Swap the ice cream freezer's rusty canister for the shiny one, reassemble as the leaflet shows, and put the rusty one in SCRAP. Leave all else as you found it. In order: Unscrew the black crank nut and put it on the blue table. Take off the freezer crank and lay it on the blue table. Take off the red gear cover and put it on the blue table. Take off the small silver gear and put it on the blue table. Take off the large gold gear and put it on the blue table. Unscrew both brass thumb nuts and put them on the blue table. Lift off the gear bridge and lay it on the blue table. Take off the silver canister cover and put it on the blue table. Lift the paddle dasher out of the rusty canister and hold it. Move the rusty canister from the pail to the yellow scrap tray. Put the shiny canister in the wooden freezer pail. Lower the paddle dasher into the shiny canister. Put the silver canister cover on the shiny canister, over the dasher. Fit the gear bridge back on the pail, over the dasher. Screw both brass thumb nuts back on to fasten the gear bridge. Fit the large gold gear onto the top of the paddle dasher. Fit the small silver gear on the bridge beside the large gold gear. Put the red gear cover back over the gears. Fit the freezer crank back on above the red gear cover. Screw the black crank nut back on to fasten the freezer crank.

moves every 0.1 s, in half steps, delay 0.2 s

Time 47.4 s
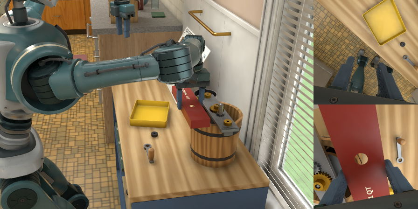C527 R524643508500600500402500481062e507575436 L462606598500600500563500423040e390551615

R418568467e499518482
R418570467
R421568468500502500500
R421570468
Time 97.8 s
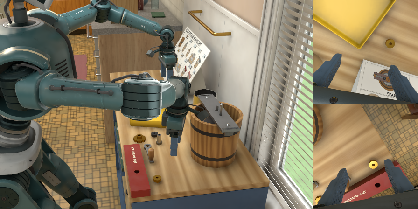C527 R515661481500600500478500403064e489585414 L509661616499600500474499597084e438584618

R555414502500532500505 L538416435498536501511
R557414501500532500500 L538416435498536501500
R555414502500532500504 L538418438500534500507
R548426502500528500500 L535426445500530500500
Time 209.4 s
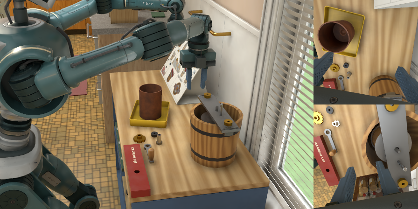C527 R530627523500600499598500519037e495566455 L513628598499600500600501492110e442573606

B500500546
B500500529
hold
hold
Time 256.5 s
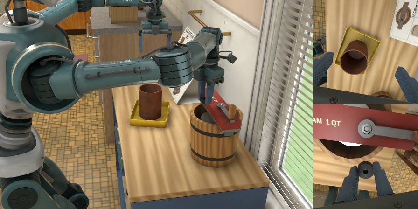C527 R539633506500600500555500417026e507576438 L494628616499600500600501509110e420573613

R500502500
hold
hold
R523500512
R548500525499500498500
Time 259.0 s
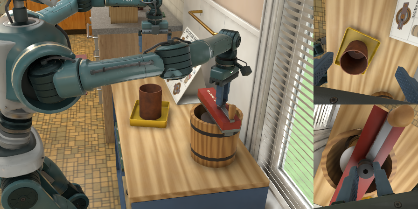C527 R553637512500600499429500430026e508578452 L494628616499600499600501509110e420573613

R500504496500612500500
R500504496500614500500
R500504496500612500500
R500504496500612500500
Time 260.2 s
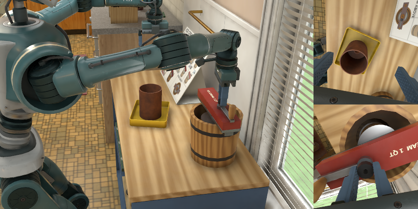C527 R553638512501600499506501600026e507573454 L494628616499600500600501509110e420573613

R497502499500612500500
R497502499501612502500
R497502499501612502500
R497502499500612500500
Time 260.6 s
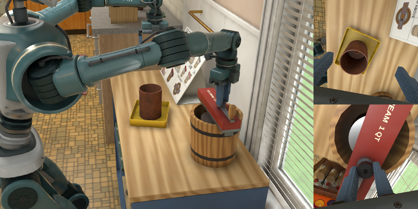C527 R553638512501600499576500565026e506571455 L494628616499600500600501509110e420573613

R499502498500612500500
R499502498501604502500
R500502500500566500500
R500502500500526500500
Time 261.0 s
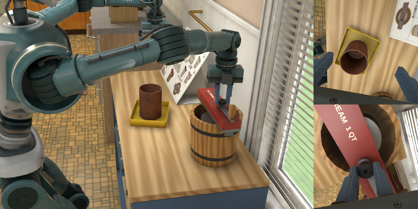C527 R553638512500600499600500491026e506569455 L494628616499600500600501509110e420573613

hold
hold
R500502500500500500511
hold
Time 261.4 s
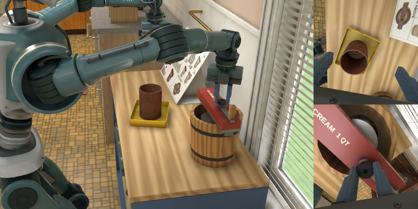C527 R553638512500600499596500470026e505569456 L494628616499600500600501509110e420573613

hold
hold
R500498500500492500500
R500500500500452500500
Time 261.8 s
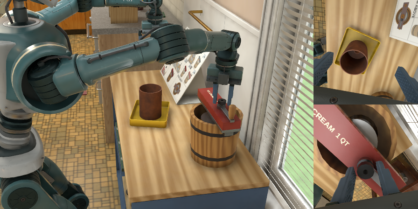C527 R553638512500600499595500470037e505569456 L494628616499600500600501509110e420573613

R500500500500408500500
R499500498500386500500
R500500500500382500500
R500500500500382500500
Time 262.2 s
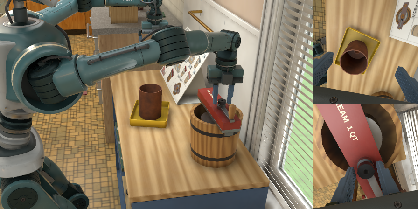C527 R553638512500600499599500514037e506570455 L494628616499600500600501509110e420573613

R500500500500382500500
R500500500500382500500
R500500500500382500500
R500500500500382500500
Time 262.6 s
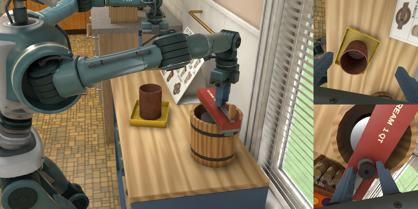C527 R553638512500600499555501584037e507573454 L494628616499600500600501509110e420573613

R500500500500382500500
R500500500500382500500
R500500500500382500500
R500500500500382500500
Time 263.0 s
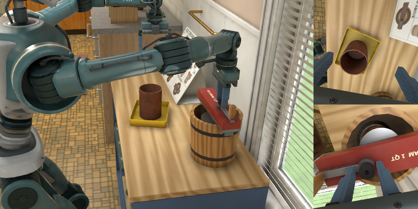C527 R553638512500600499472501596037e507575453 L494628616499600500600501509110e420573613

R500500500500382500500e500500500
R500500500500382500500
R500500500500382500500
R500500500500382500500
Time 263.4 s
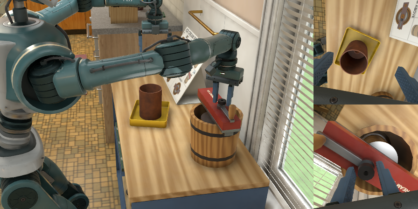C527 R553638512500600499409500542037e508577453 L494628616499600500600501509110e420573613

R500500500500382500500
R500500500500382500500
R500500500500382500500
R500500500500382500500
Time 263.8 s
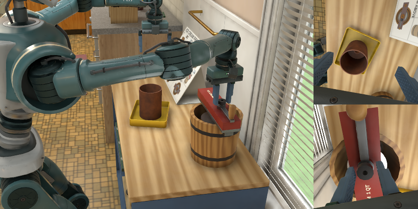C527 R553638512500600499409500459037e508578452 L494628616499600500600501509110e420573613

R500500500500390500463
R500500500500430500500
R501500502500472500500
hold
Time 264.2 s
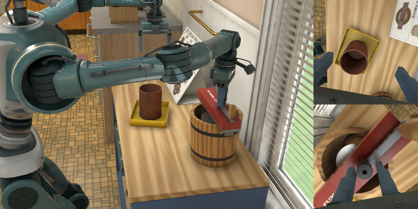C527 R553638512500600499466500406031e508580451 L494628616499600500600501509110e420573613

R499500498498508501500
R499500498498548501500e498490504
R499500498498592501500
R499500498498614501500
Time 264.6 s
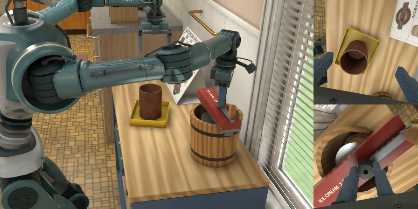C527 R553638512500600500466500406026e508580452 L494628616499600500600501509110e420573613

R499502498500618500500
R499502498501618502500
R499502498501620502500
R499502498498620501500
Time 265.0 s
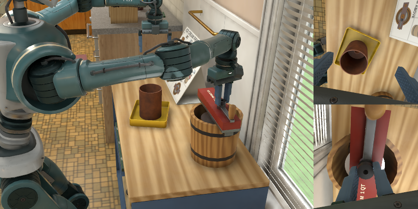C527 R553638512501600499409500460026e508579452 L494628616499600499600501509110e420573613

R499502498498618501500e497490502
R499502498500618500500
R499502498500618500500
R499502498501618502500
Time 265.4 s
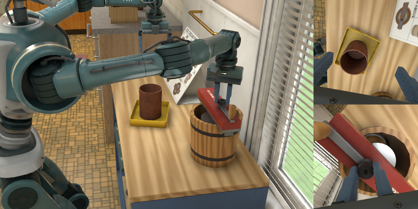C527 R553638512500600499410501543026e508577453 L494628616499600500600501509110e420573613

R499502498501618502500e497488502
R499502498500618500500
R499502498500618500500
R499502498500618500500
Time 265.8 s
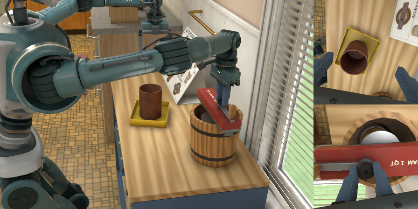C527 R553638512500600499473501596026e507575453 L494628616499600500600501509110e420573613

R499502498500618500500
R499502498500618500500
R499502498500620500500
R499502498500618500500
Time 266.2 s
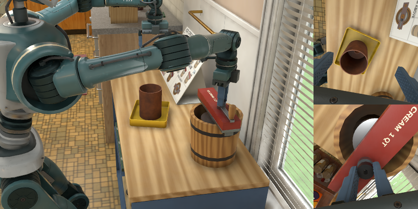C527 R553638512500600499555501583026e507574454 L494628616499600499600501509110e420573613

R499502498500618500500e496484505
R499502498500618500500
R499502498500610500500
R499502498500570500500
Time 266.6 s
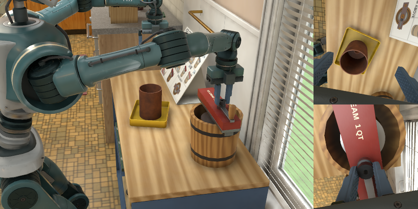C527 R553638512500600499599500512026e506571455 L494628616499600499600501509110e420573613

R499502498500528500500
hold
hold
R499502498500498500511
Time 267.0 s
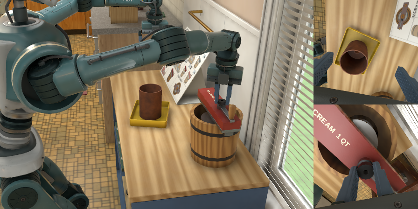C527 R553638512500600499595500470026e506570455 L494628616499600500600501509110e420573613

hold
hold
hold
R500498500500492500500
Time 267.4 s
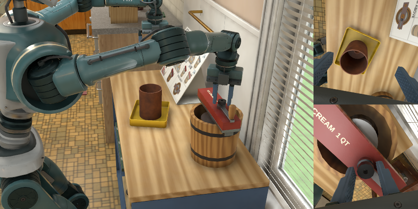C527 R553638512500600499596500471037e506570455 L494628616499600500600501509110e420573613

R500498500500452500500
R500500500500410500500
R500502500500386500500
R500500500500382500500
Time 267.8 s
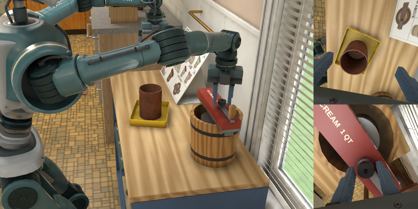C527 R553638512500600499600500493037e506570455 L494628616499600500600501509110e420573613

R500500500500382500500
R501500502500382500500
R500500500500382500500
R500500500500382500500
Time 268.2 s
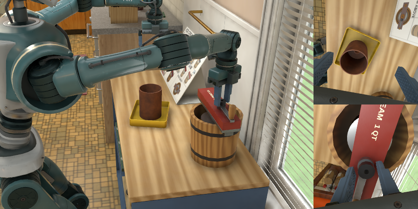C527 R553638512500600499571501570037e507573454 L494628616499600500600501509110e420573613

R500500500500382500500e501506497
R500500500500382500500
R500500500500382500500
R500500500500382500500
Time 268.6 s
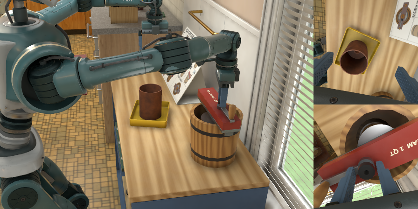C527 R553638512500600499494501600037e507575453 L494628616499600500600501509110e420573613

R500500500500382500500
R500500500500382500500e501504497
R500502500500382500500
R500500500501382502500
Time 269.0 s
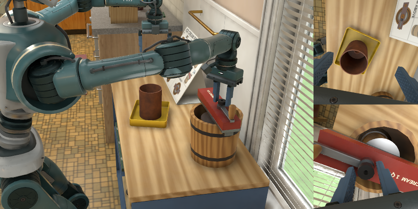C527 R553638512500600499420501560037e508577453 L494628616499600500600501509110e420573613

R500500500501382502500
R502500499500382500500
R500500500500382500500
R500500500500382500500e500500500
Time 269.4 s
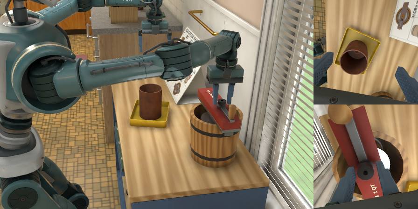C527 R553638512500600499402500479037e508578452 L494628616499600500600501509110e420573613

R500500500500382500500
R500500500500390500463
R500500500500430500500
R500500500500472500500
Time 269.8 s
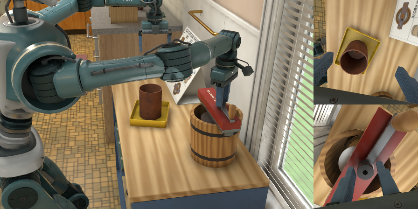C527 R553638512500600499451499413037e508579452 L494628616499600500600501509110e420573613

hold
R499500498
hold
R499500498500510500500
R499500498500548500500
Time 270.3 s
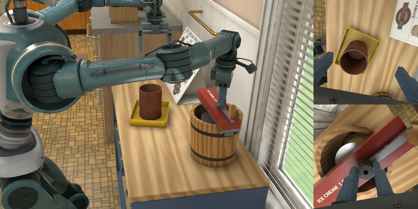C527 R553638512500600499471500404026e508580452 L494628616499600500600501509110e420573613

R499500498500592500500
R499500498500614500500
R499500498500620500500
R499500498500620500500e499490503
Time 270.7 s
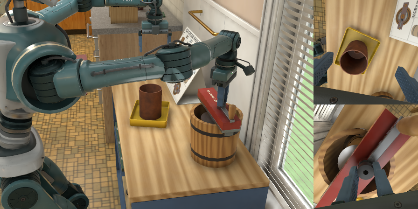C527 R553638512500600499442500419026e508580452 L494628616499600499600501509110e420573613

R499500498500620500500
R499500498500620500500
R500500500500618500500
R500500500500618500500e498490504
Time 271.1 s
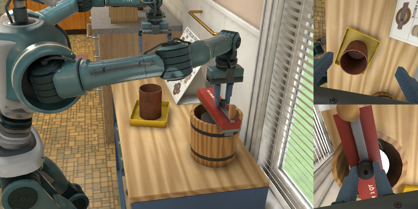C527 R553638512500600499400500491026e508578452 L494628616499600499600501509110e420573613

R500500500500618500500
R500500500500618500500
R500500500500618500500
R500500500500618500500
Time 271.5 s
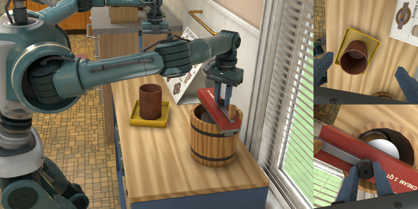C527 R553638512500600499428501570026e508577453 L494628616499600500600501509110e420573613

R500500500500618500500e495484503
R500500500500618500500
R499500498500618500500
R499500498500618500500
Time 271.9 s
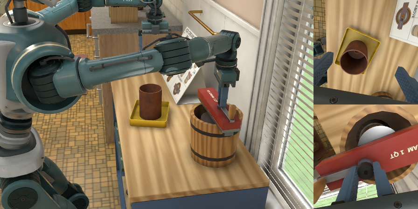C527 R553638512500600499505501600026e507575454 L494628616499600500600501509110e420573613

R499500498500618500500
R499500498500620500500
R499500498500618500500
R499500498500618500500
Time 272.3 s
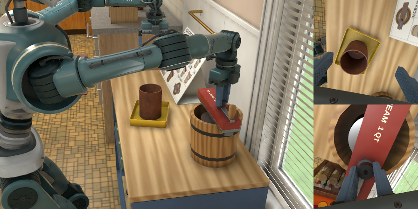C527 R553638512500600499579501562026e507573454 L494628616499600499600501509110e420573613

R499500498500610500500
R499500498500570500500
R499500498500528500500
hold
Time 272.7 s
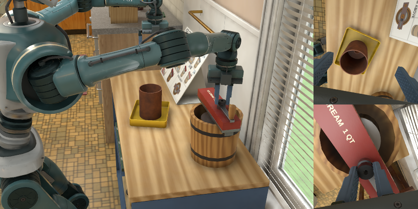C527 R553638512500600499599500483026e506571455 L494628616499600499600501509110e420573613

hold
R499500498500498500511
hold
hold
